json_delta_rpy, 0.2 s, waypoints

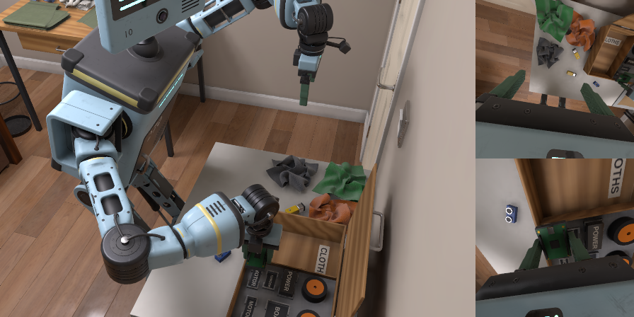R 487 -289 121, 0 1 -100, 100 5 0, 51. L 522 110 385, 0 0 -100, 0 -100 0, 110. Base. Camera 643 -932 1096, -22 69 -69, 96 29 -2

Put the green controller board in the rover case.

{"right": {"position": {"x": 25.6, "y": -37.1, "z": 0.0}, "rotation": {"roll": -0.1, "pitch": -0.6, "yaw": -0.8}, "grip": 0.37}, "left": {"position": {"x": 0.0, "y": 0.0, "z": 0.1}}}
